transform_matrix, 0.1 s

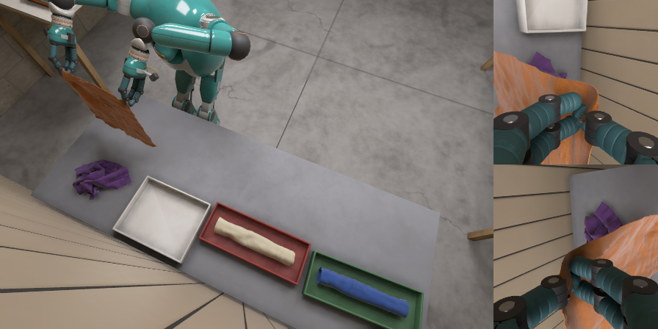R 578 -110 396, 71 10 -70, -70 0 -71, 0, tips 0 -5 146, 12 3 147, -12 5 148. L 585 172 389, 70 -10 -71, 71 -1 70, 0, tips 0 6 146, 12 -3 147, -12 -3 148. Base. Camera 940 769 1116, -39 -15 -91, -42 91 2
right matrix: 0.068 -0.701 0.709 0.578 -0.995 0.001 0.097 -0.110 -0.069 -0.713 -0.698 0.396; gripper: 0.000; thumb: 0.000 -0.005 0.146; index: 0.012 0.003 0.147; middle: -0.012 0.005 0.148
left matrix: 0.079 0.709 0.700 0.585 0.995 -0.012 -0.101 0.172 -0.063 0.705 -0.707 0.389; gripper: 0.000; thumb: 0.000 0.006 0.146; index: 0.012 -0.003 0.147; middle: -0.012 -0.003 0.148
base: 0.000 0.000 0.000

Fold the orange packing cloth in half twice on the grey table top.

right matrix: 0.068 -0.702 0.709 0.579 -0.995 0.001 0.097 -0.111 -0.069 -0.713 -0.698 0.396; thumb: 0.000 0.010 0.139; index: 0.012 -0.009 0.141; middle: -0.012 -0.007 0.142
left matrix: 0.078 0.710 0.699 0.585 0.995 -0.011 -0.100 0.173 -0.064 0.704 -0.708 0.388; thumb: 0.000 -0.009 0.139; index: 0.012 0.009 0.141; middle: -0.012 0.010 0.141
